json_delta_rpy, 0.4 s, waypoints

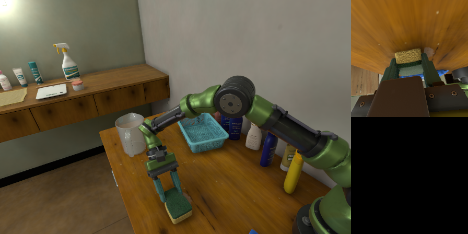R 400 161 25, -57 21 -79, -34 -94 0, 47. Camera 105 431 532, 60 -63 -49, -74 -67 -5

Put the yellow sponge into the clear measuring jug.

{"arm": {"position": {"x": -17.5, "y": -37.6, "z": -0.3}, "grip": 0.49}}
